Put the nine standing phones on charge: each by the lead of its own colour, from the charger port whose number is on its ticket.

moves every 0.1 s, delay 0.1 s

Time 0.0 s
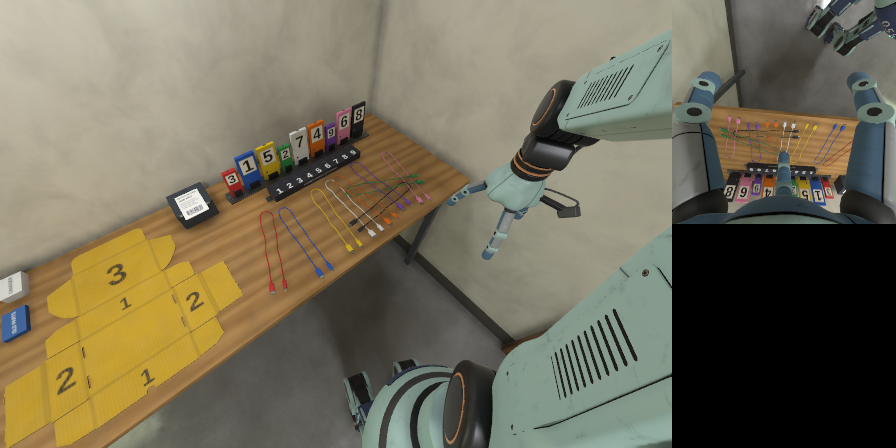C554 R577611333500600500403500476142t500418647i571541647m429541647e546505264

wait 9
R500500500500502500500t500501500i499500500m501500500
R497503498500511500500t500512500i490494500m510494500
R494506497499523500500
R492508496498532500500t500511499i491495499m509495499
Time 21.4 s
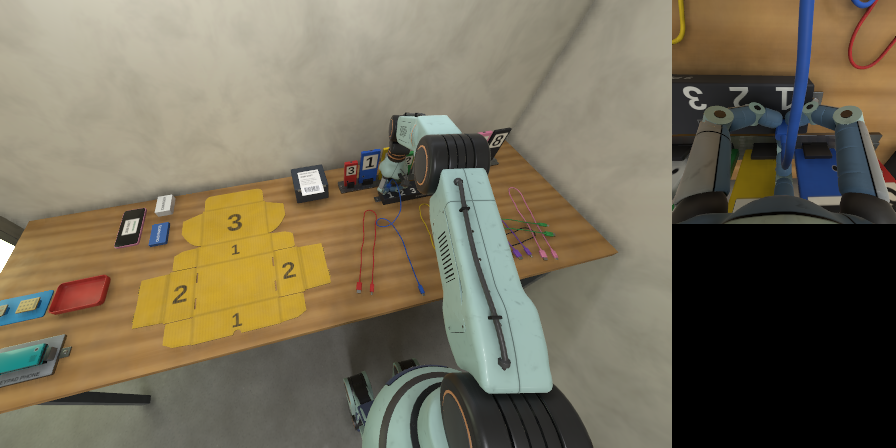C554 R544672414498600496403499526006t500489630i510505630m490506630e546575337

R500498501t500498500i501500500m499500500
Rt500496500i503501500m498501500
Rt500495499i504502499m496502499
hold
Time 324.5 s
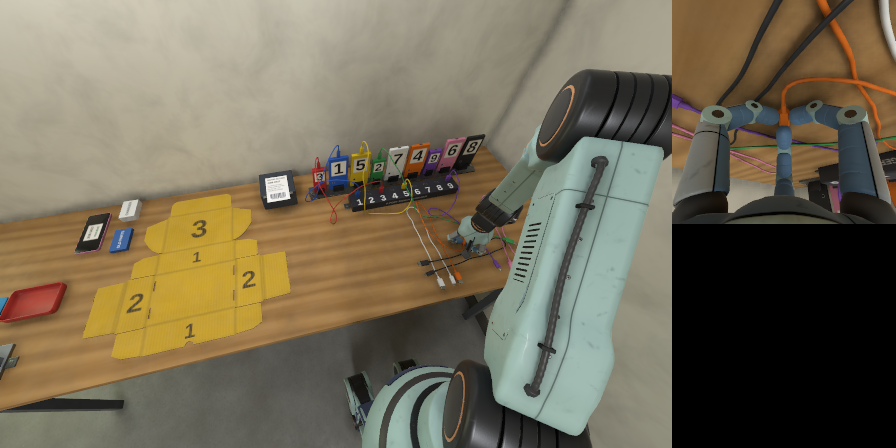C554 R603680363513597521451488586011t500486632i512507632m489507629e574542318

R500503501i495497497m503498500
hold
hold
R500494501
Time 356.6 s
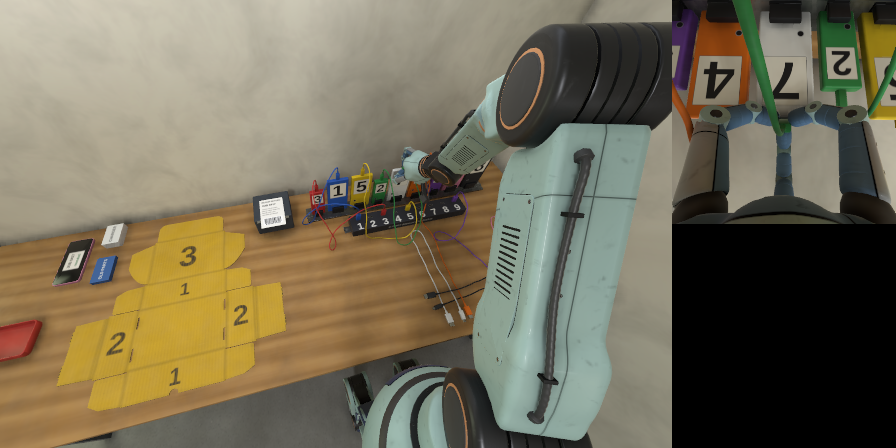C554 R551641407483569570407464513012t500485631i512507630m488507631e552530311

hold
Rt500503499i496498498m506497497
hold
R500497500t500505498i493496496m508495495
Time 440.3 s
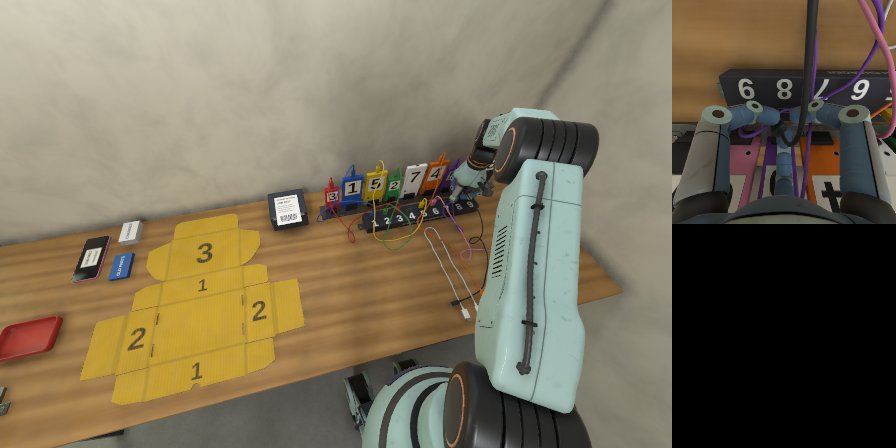C554 R602667400500600500404500528013t500486632i514508632m488507632e574563330

Ri497499499
hold
Rt500502499i498499499
Rm502498498
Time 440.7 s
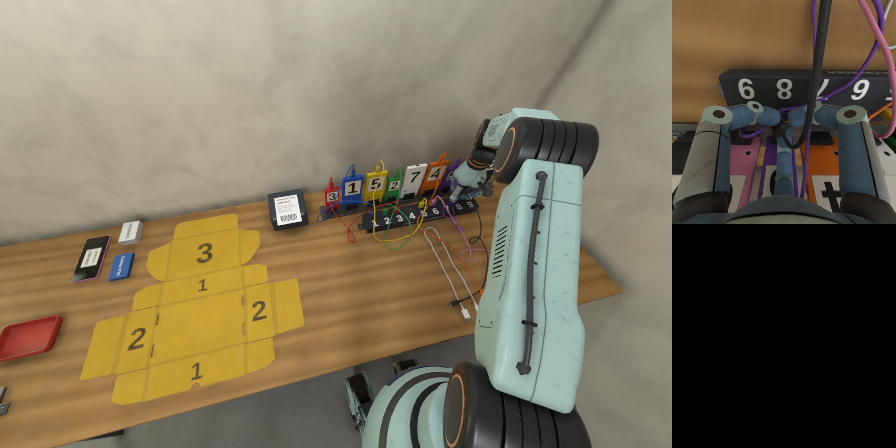C554 R602667400500600500404500528010t500487632i512507631m489507632e574563330

R500500500500501500500
R500500501500507500500t500502499m503498498
R499500502500513500500
R499500502500518500500
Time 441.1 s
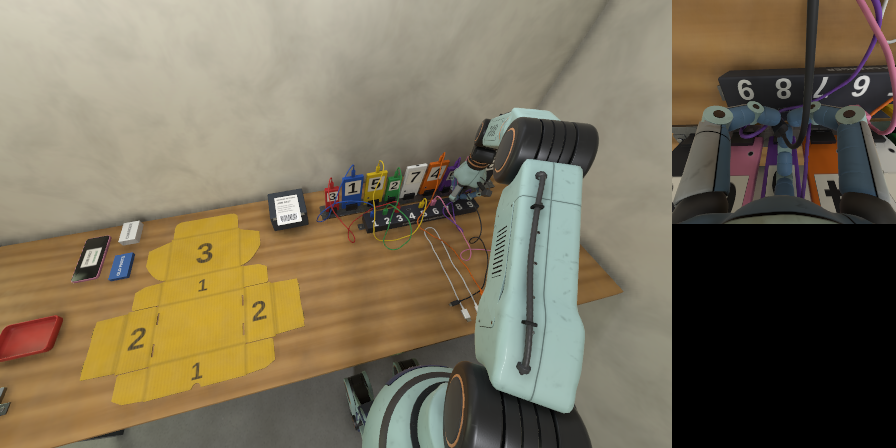C554 R602667401500600500407500537009t500487632i511506631m490507632e574564330

R499500502500520500500
R499500502500520500500
R498501502500520500500
R499501502500519500500
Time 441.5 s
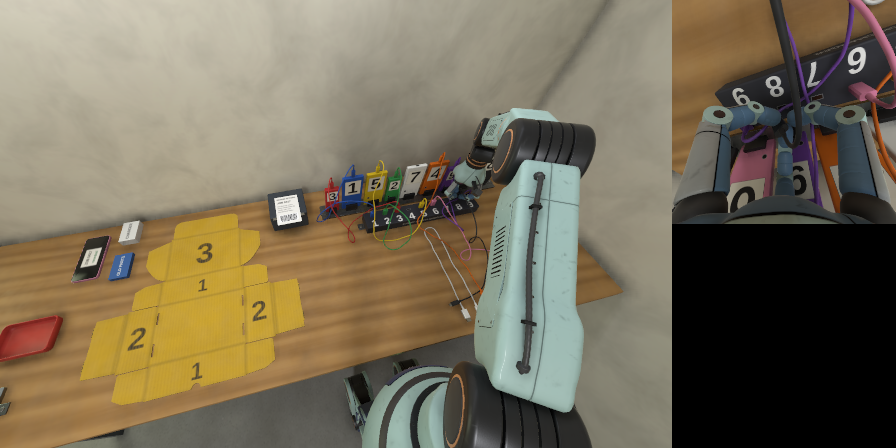C554 R601667402500600500425500566009t500487632i511506631m490508632e574564330

R499500502500516500500
R499500501500509500500
R500500501500503500500
R500500500
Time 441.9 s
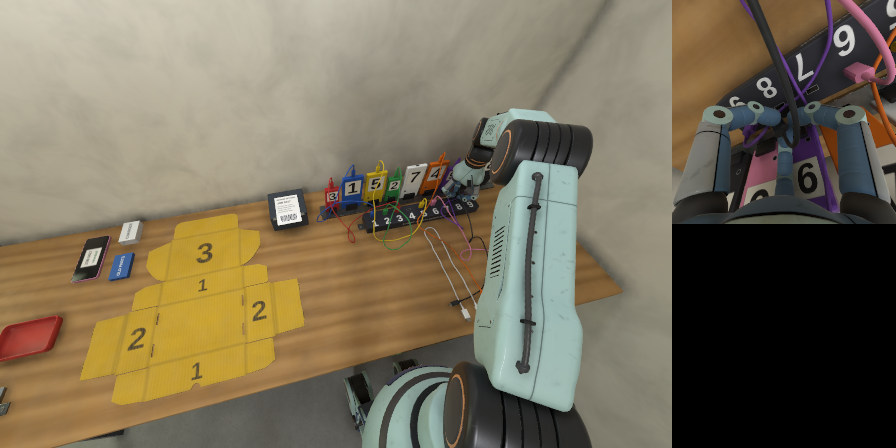C554 R601667402500600500433500574009t500487632i511506631m490508632e574565330

hold
R500500500500501500500
R497500500500503500500
R493501500500506500500
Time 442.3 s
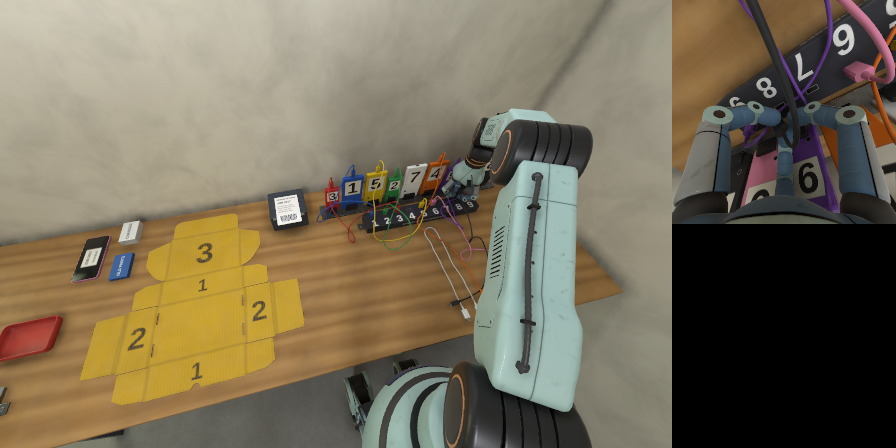C554 R600667402500600500436500577009t500487632i511506631m490508632e573565330

R492502501500507500500
R493503501500506500500
R496503500
R499503500500501500500
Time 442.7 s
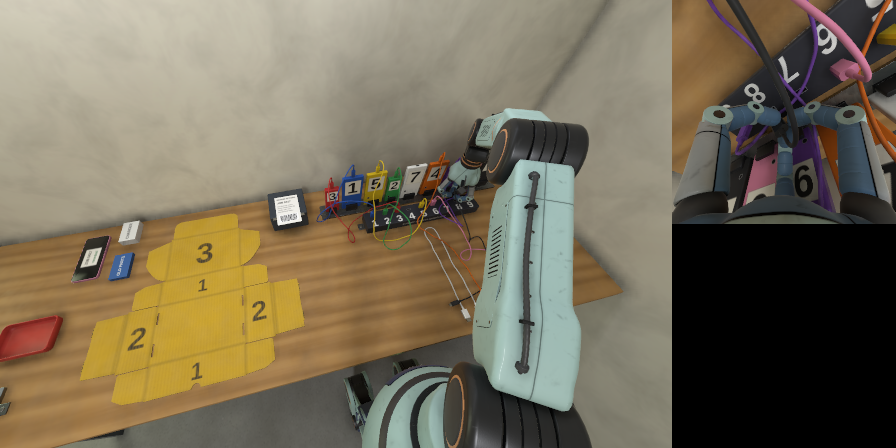C554 R598668402500600500441500581009t500487632i511506631m490508632e572564331

R501503500
R502502500
R503501501
R503501501
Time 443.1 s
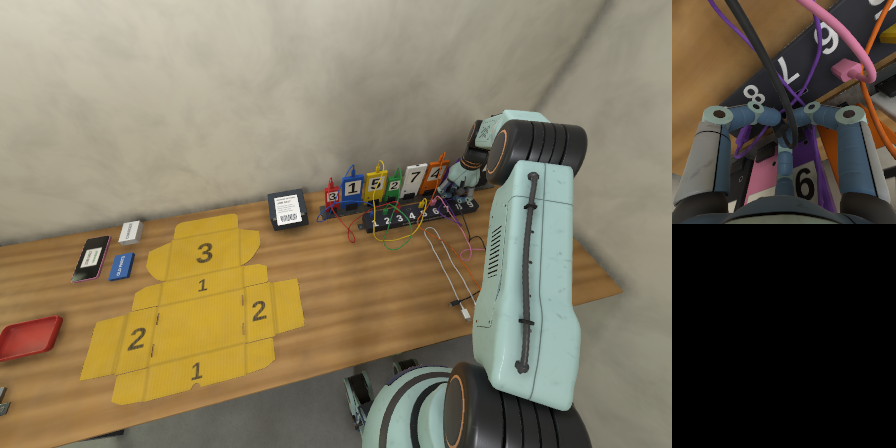C554 R599669403500600500441500581009t500487632i511506630m491508632e573565331

R503501501t500502499i499500500
R503501501
R503500501
hold
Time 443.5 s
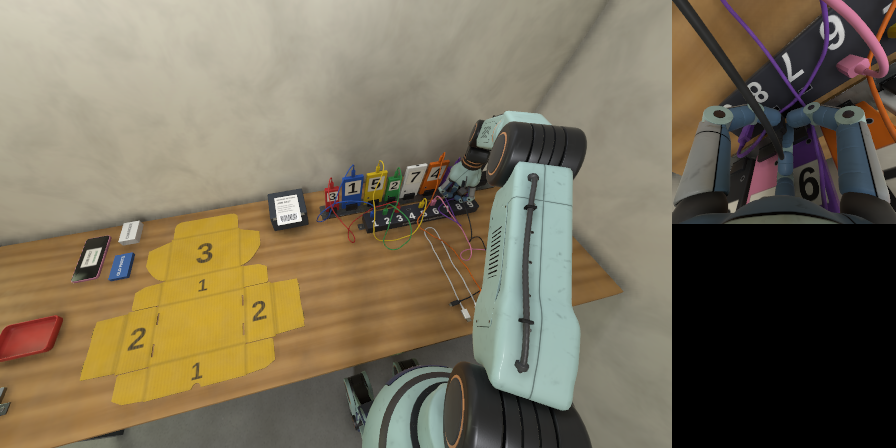C554 R600669403500600500441500581008t500487632i510506630m491508632e573566331

R501499500
R501497500
hold
hold
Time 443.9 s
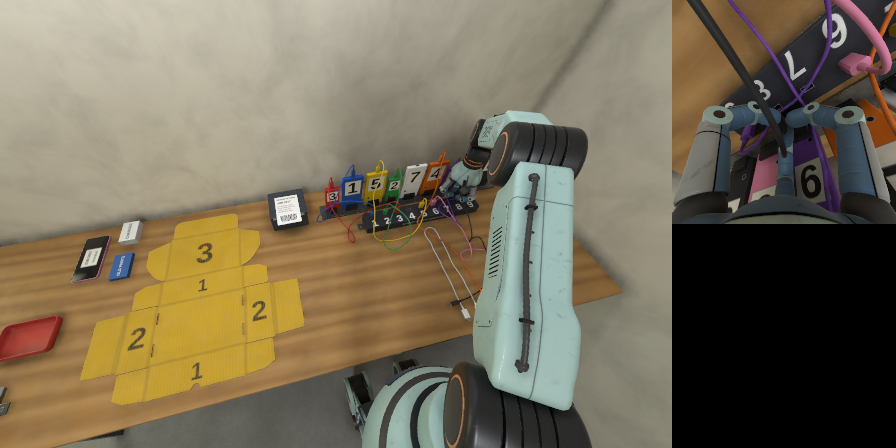C554 R600668403500600500441500581008t500487632i510506630m491508632e573566331

hold
R499499498498502504500
R499499495497503508500
R501500495497503509500
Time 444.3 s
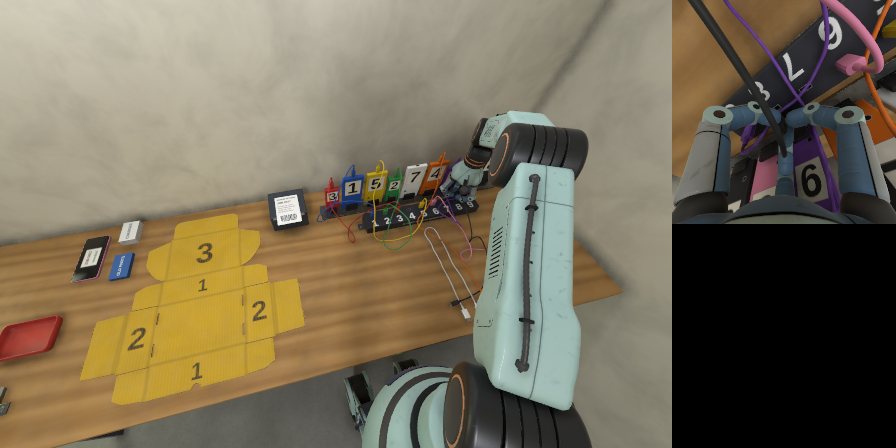C554 R600668401493600497444498583008t500487632i510506630m491508632e575567331

R501500495498503508500
R500500497498503507500
R501501498498502505500
R501502500499501503500
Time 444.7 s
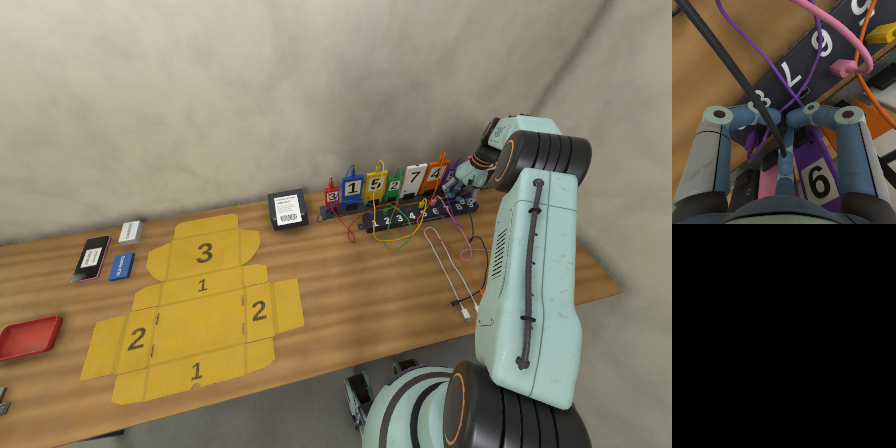C554 R600668400484599495447496585008t500487632i510506630m491508632e579571331

R501502501
R500503500
R500504500
R500505500
